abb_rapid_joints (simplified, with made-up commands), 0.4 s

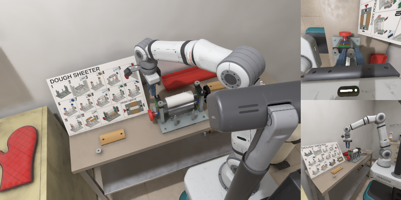R joints -30 10 100 0 69 -67, 463 237 958, 0 0 -100, 99 12 0, 25. Torso joints 319. Base. Camera -227 367 1697, 65 -11 -75, -28 -95 -10
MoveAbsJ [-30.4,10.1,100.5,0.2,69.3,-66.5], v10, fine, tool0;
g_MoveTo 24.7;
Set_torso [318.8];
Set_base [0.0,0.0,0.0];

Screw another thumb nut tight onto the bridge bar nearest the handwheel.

MoveAbsJ [-28.5,9.5,104.4,0.4,65.9,-74.6], v80, fine, tool0;
g_MoveTo 0.1;
